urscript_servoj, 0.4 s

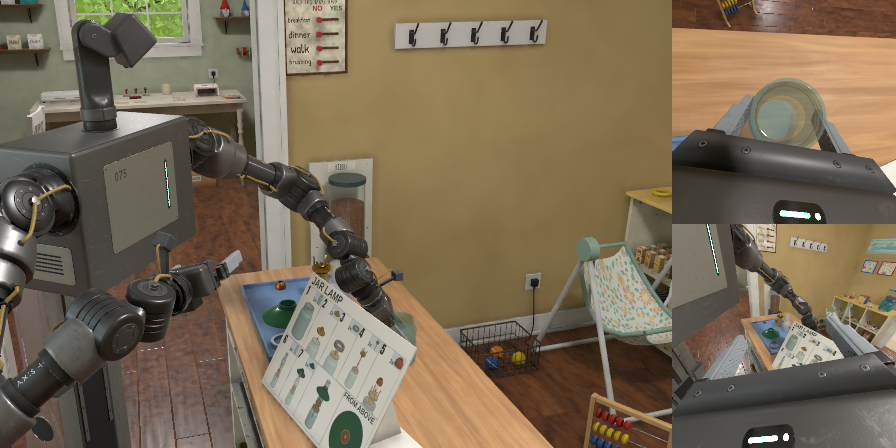R joints 28 50 -26 143 -42 19 -124, 315 -86 1241, -11 99 -7, 94 13 31, 110. L joints 35 58 -68 95 -24 -50 -69, 539 458 860, 56 23 -80, 38 -92 0, 82. Torso joints 878. Camera 909 -1031 1712, -33 88 -34, 94 34 -1
servoj([0.4970, 0.8775, -0.4623, 2.4887, -0.7321, 0.3340, -2.1726]) # right
rq_move(0) # right
servoj([0.6103, 1.0053, -1.1883, 1.6574, -0.4176, -0.8763, -1.2021]) # left
rq_move(66) # left
set_torso([0.878])

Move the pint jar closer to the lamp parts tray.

servoj([0.4961, 0.8781, -0.4619, 2.4888, -0.7315, 0.3346, -2.1732]) # right
servoj([0.6098, 1.0043, -1.1888, 1.6567, -0.4165, -0.8762, -1.2023]) # left
rq_move(1) # left
